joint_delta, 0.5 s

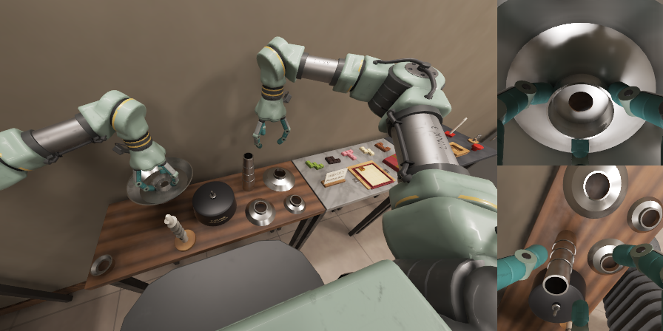R joints 104 40 -95 92 -117 115 14, 530 -230 253, 0 0 -100, -100 0 0, 68, tips 0 -42 147, 36 21 147, -36 21 147. L joints 91 31 -86 98 -127 116 28, 511 139 183, -1 0 -100, 100 -1 -1, 56, tips 0 37 147, 31 -18 146, -31 -18 146. Torso joints 390. Base. Camera 104 -25 606, 66 -21 -72, -30 -95 0

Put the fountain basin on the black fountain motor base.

R499501500501500499501501t500500500i501500500m499500500 L474337523484464524633485t500481494i477514490m524514490 T501 B500500500
